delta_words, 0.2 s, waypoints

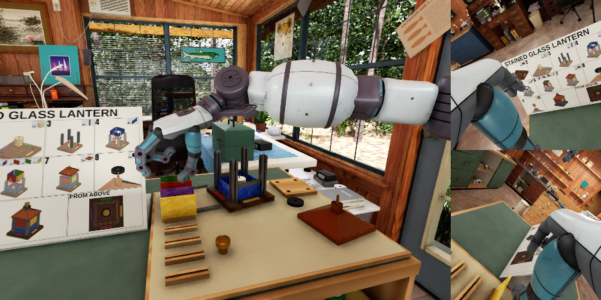R -136 185 485, -30 95 -6, -85 -29 -44, 38, tips 23 17 148, 23 97 145, 9 54 93. L -364 -37 259, 0 100 0, 57 0 -82, 119, tips 22 14 152, 30 -130 154, 6 -130 154. Base. Camera 311, 0 26 97, 100 0 0

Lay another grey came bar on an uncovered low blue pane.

R right 8 away 5 cw 9 tipright 1 close 11t502508485i502491490m500500500 L right 0 B500500500
